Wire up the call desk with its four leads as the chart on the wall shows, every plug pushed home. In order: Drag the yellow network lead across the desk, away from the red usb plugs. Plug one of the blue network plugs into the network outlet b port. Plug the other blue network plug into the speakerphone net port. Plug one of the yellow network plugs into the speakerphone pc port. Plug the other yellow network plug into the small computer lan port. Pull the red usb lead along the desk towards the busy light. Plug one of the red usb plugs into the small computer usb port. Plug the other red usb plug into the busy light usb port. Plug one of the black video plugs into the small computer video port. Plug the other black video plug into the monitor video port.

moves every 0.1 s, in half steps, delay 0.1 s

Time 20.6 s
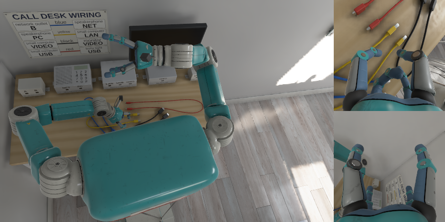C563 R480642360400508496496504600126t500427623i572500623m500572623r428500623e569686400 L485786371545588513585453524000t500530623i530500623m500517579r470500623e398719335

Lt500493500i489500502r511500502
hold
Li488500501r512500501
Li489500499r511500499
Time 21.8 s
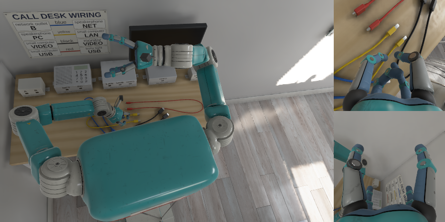C563 R479642359400508496496504600126t500427623i572500623m500572623r428500623e569686400 L486787371545588513585453524000t500523623i513500623m500517579r487500623e399719336

L526524503
L518522501
L508518500500500500500
L504518499
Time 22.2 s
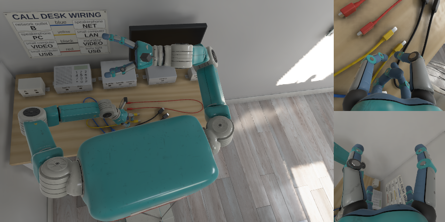C563 R480642360400508496496504600126t500427623i572500623m500572623r428500623e569686400 L491792372545588513585453524000t500523623i513500623m500517579r487500623e404724337

L501516498
L500508500
L500502500
hold
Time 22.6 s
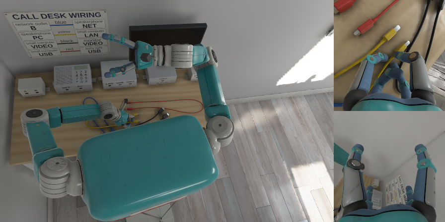C563 R480642360400508496496504600126t500427623i572500623m500572623r428500623e569686400 L492796373546588513585453524000t500523623i513500623m500517579r487500623e405726336

Li501500501
Li491500499r510500498
Li485500495r516500494
hold
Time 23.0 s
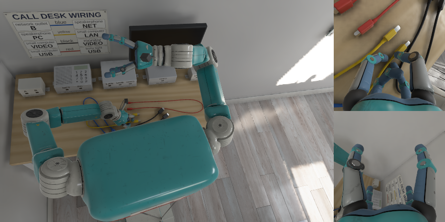C563 R480642359400508496496504600126t500427623i572500623m500572623r428500623e569686400 L492796373546588513585453524000t500523623i512500623m500517579r488500623e405726336

L501498498i489500495
Lr510500495
hold
hold
